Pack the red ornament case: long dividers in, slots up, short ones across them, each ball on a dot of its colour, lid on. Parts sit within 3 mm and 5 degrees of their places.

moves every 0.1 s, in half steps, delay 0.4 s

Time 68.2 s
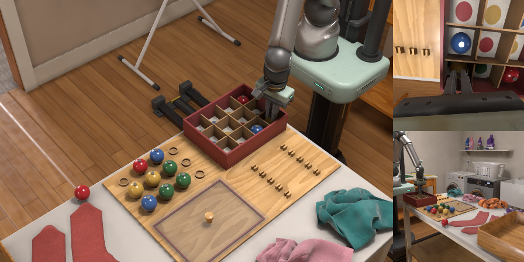C546 R553803563500600500421500561008e572669609

hold
R500492500
R500476500
R484464493
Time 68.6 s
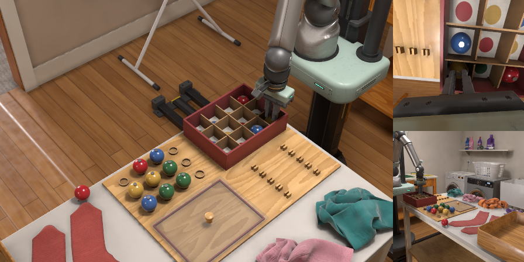C546 R553804563500600500421500561013e572669609

R457460482500502500500
R431468473500506500500
R412486465500506500500
R401500462500506500500
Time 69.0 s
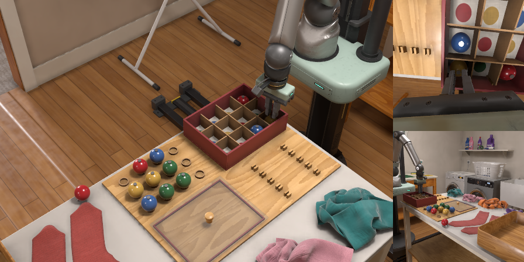C546 R551798562500600500421500561013e573668612

R400504459500506500500e439534474
R399504461500506500500
R399504461499506502500
R400502459499506502500
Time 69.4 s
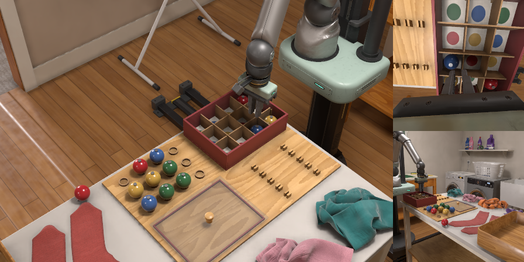C546 R534795555500600500424500565013e566671610

R402502460499506502500
R399504461500506500500
R399504461498506499500
R400504459497506501500
